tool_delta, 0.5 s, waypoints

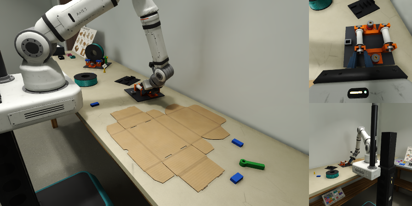R -27 432 965, -38 71 59, 84 -1 55, 21. Base. Camera 1294, 2 46 89, 100 -5 0

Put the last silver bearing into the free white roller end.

R493499496500500500515
